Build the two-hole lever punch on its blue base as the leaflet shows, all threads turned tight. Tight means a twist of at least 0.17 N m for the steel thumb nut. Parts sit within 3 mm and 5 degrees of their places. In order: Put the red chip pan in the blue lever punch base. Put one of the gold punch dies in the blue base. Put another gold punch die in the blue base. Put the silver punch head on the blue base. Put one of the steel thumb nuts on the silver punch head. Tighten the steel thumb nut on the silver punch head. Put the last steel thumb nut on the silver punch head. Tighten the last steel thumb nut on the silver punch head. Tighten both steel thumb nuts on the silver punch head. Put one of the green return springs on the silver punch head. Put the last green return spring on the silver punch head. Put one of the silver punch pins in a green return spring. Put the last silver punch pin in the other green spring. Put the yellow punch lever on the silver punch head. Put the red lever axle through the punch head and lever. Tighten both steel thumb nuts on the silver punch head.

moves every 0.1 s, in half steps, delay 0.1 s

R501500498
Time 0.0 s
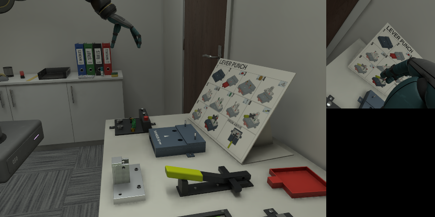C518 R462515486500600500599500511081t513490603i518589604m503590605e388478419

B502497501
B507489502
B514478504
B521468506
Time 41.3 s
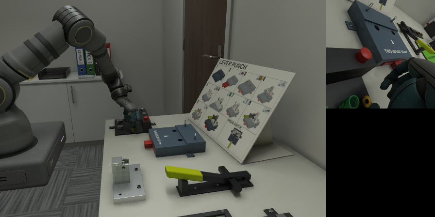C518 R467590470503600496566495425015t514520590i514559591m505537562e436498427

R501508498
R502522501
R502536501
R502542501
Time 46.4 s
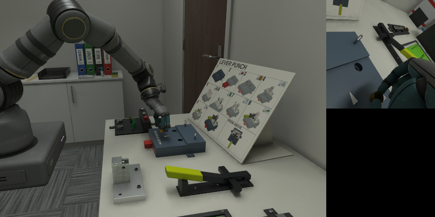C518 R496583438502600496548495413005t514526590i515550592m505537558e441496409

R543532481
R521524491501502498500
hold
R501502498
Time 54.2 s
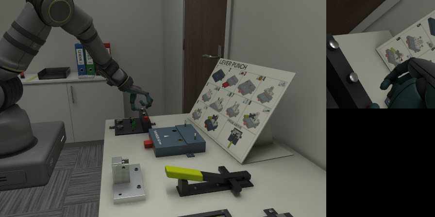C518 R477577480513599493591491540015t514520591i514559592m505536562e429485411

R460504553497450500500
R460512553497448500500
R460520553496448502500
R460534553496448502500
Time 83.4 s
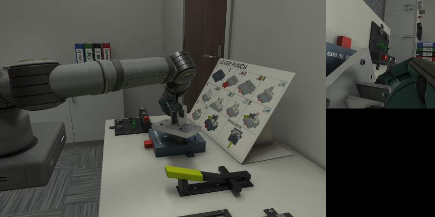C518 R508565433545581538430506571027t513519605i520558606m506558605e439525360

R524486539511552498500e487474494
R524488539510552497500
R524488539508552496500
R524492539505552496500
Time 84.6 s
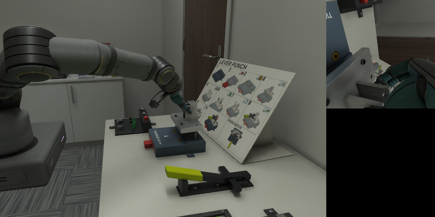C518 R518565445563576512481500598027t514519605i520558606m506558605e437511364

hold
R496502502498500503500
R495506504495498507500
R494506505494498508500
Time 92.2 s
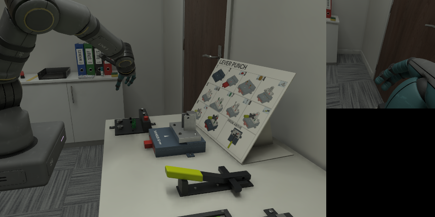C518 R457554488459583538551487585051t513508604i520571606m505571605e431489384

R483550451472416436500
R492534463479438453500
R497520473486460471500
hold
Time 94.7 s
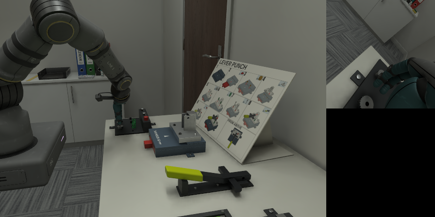C518 R453588476500600500480500598036t512515604i520564605m505563605e440495391

hold
hold
R501502498500502500500
hold
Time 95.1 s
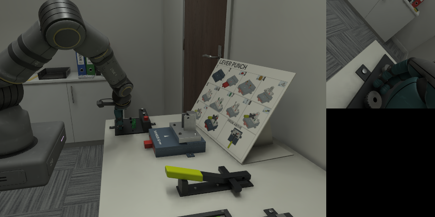C518 R454592477500600500480500598036t512515604i520564605m505563605e442498393

hold
Rt501503500i500497500m500498500
Rt501505500i500494500m500496500
Rm500496500
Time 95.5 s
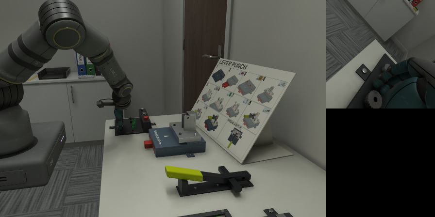C518 R454593477500600500481500598035t512515604i520563605m505563605e442498393

Rt500504500i500494500m500496500
Rt500503500i500494500m500496500
Rt500503500i500494500m500496500
Rt500503500i500494500m500496500
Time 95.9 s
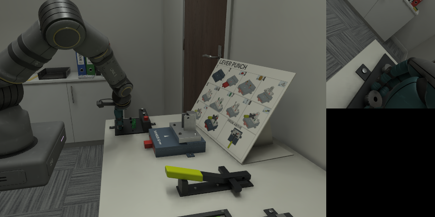C518 R454593477500600500481500598024t513520604i520556606m505558605e442498393

Rt500503500i500494499m500496500
Rt500499500i499499499m500496500
R500500500m500496500
Ri499501500m500495500
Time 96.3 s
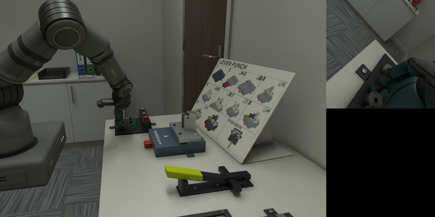C518 R454593477500600500481500598019t513521604i520552605m505553605e442498393

Rt500504500i500498500m501500500
Rt500510498i500495499m500498499
Rt501516496i499493498m500496497
R501494498t501512497
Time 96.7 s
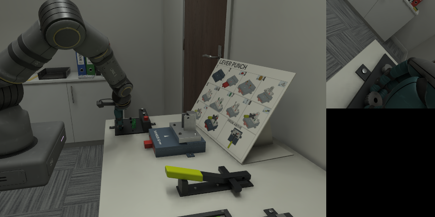C518 R454593477500600500481500598017t513522604i520551605m505553605e442498393

R500466500t501510498i499495499m500495498
R500432500
R500396500
R501374498i499494498
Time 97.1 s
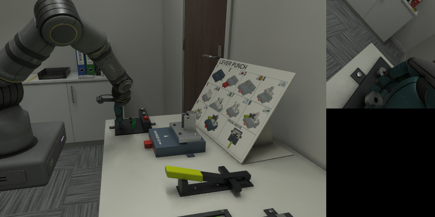C518 R454587477500600500481500598016t513523604i520551606m505553605e440496392

R502362497
R510360493500502500500t501512497
R531370480500506500500t501513497i499494498m499494498
R554388465500514500500t501514496i499493498
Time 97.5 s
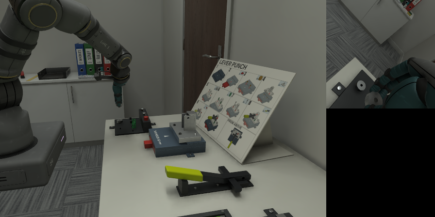C518 R455566476500600500482500598016t513523604i520550605m505552605e431487388

R584420447500520500500
R604452434499526502500
R617478426499528502500m500493497
R622492422500530500500
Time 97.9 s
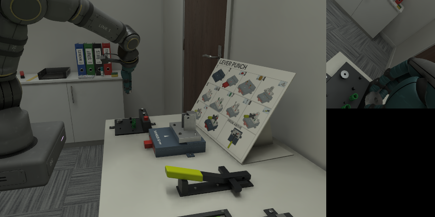C518 R464554470500600500490500600016t513523604i520550605m505553605e425484384

R623498420500532500500t501511497i498494498m500494498
R623500420500532500500t501510498i499495498m500495498
R623500420500532500500
R623500420500530500500t501511497i499494498
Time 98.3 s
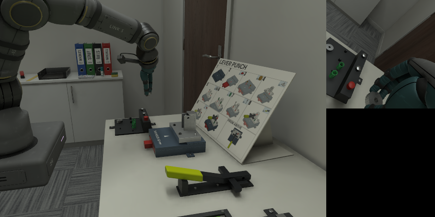C518 R486553456499600500509500600016t513523605i520551605m505552605e428487381

R623500420498530499500t502513496m500494497
R623500420498530499500t502514496i498493498
R622502422498532499500
R621508424500530497500t501513496
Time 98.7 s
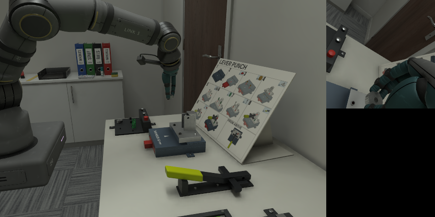C518 R505553444499600500525500597016t513523604i520551605m505552605e433492381

R605536432501528498500
R585568445501522498500
R554600465500514500500
R527612483
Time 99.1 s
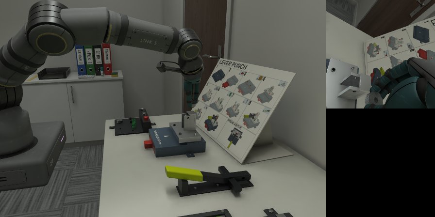C518 R521559434499600501539500592016t513523604i520551606m505552605e440500381

R510604493
R501584498
R500552500t500511497i499494498m500495498
Rt500509498m500496499
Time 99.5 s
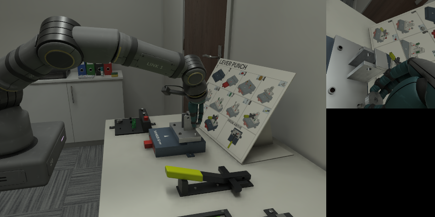C518 R523575432499600500541500591016t513523604i520551606m505552605e445508380

hold
R498502499i499495498
hold
hold
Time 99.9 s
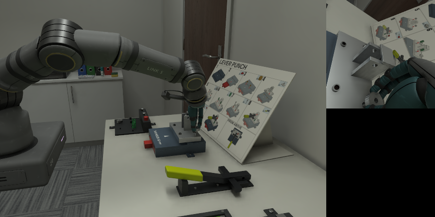C518 R523577432500600500540500591016t512523604i520550605m505552605e445509380

R498504499
R498508499
R498514499
R498514499501506498500
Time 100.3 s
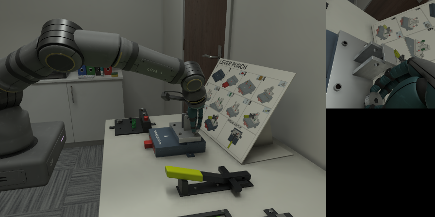C518 R523578432500600500540500591016t512523604i520551605m505552605e445509380

R500510500501530498500
R500506500500558500500
R500502500500580500500
R500502500500592500500
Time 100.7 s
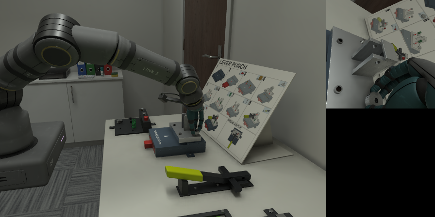C518 R523579432500600500556500583016t512523604i519550605m505553605e444506380

R500502500500596500500t503511498m500495498
R500502497500598500500t503513497i500494499m500494498
R500502497500598500500t504514496i499494498m500493497
R500502497500598500500
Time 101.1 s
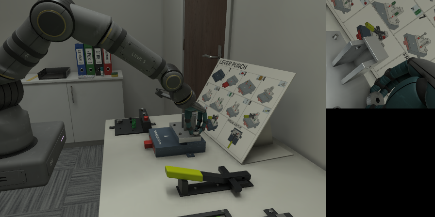C518 R523580433500600500589500545015t512524604i520550605m505553605e439494393

R500500497500598500500t503512497m499492497
R502498497498598499500i499493498
R502498497498598499500
R501496498497592498500
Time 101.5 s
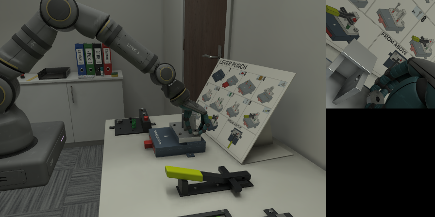C518 R523580432499600501600501501015t513525604i520551605m505554605e433490417

R501496498497568498500
R500498500497540498500
hold
Rt500510497i499494498m500494498
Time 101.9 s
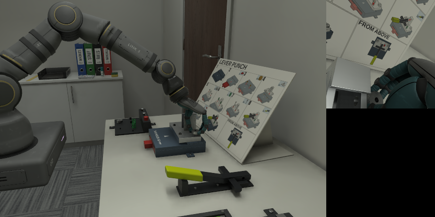C518 R524580432501600501592500460015t514524605i520551605m505553605e429495433

Rt500508498i499495498m500495498
hold
Rt500504499i499497499m500497499
Rt501500500i500500501m500499500
Rt500499500i500501500m500501500
Rt500499500i500501500m500502500
Rt500498500i500502500m500502500
Rt500497500i500503500m500503500
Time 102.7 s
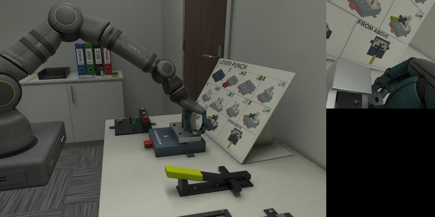C518 R523580432501600500591499459020t513522605i521553606m505555606e429496434

Rt500492500i500511500m500508500
Rt500494500
hold
hold
Rm501501500
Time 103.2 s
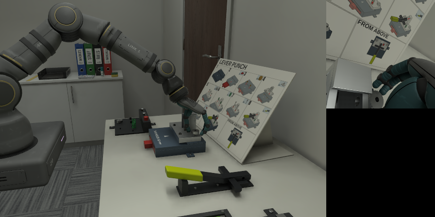C518 R523580432501600500591499459033t513516605i521562606m505562606e429496434

hold
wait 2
R512500504
R531500515500498500500
R550502513499496502500
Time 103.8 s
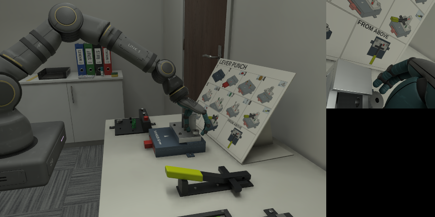C518 R524580433501600500591499459036t513515605i521564606m506563606e429496434

R556502498499494502500
R548500478500494500500
R532498459500492500500
R509500453t499500500
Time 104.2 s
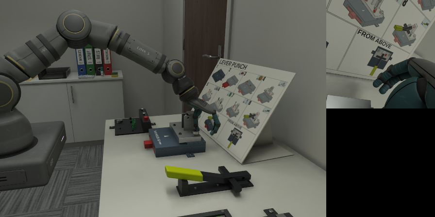C518 R532580433500600500593500462036t514515605i521564606m506563606e435501432

R484500454500492500500
R464500467t494500500
R451502490500494500500t493497500
R454502516500494500500t493493500
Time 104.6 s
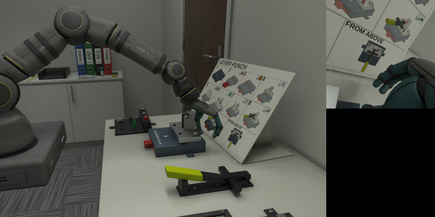C518 R531580426500600500594500465030t515521604i521564606m506563606e435498428

R467502540500492500500t496491501
R492500549500492500500t500491501
R518500547502492501500t503493501
R538500529502494501500t505497500
